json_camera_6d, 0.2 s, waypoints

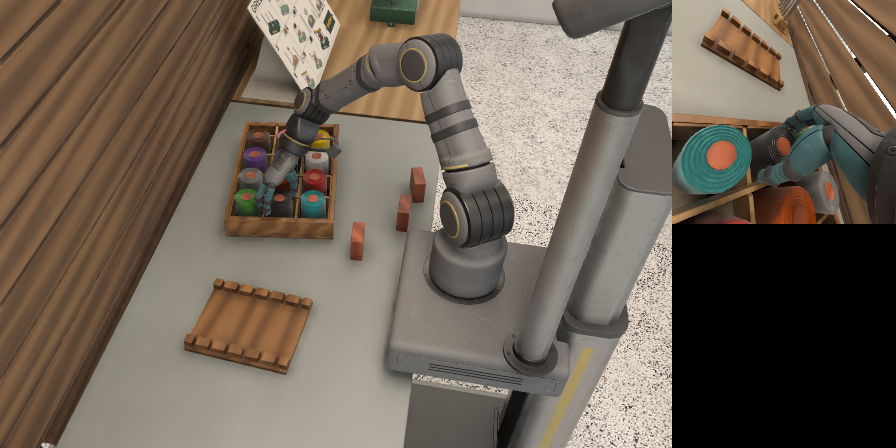R -120 -48 1463, -2 70 71, -74 47 -49, 62, tips 12 2 105, 18 76 106, 3 76 106. Base. Camera 1878, 0 -70 -71
{"arm": {"position": [-0.120, -0.048, 1.463], "rotation": [0.677, 0.535, -0.505, -0.735, 0.470, -0.488], "gripper": 0.062, "thumb": [0.012, 0.002, 0.105], "index": [0.018, 0.076, 0.106], "middle": [0.003, 0.076, 0.106]}, "base": [0.000, 0.000, 0.000]}

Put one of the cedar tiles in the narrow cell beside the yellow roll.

{"arm": {"position": [-0.119, -0.050, 1.462], "rotation": [0.677, 0.535, -0.505, -0.735, 0.470, -0.488], "gripper": 0.063, "thumb": [0.012, 0.002, 0.105], "index": [0.017, 0.077, 0.105], "middle": [0.003, 0.078, 0.106]}, "base": [0.000, 0.000, 0.000]}
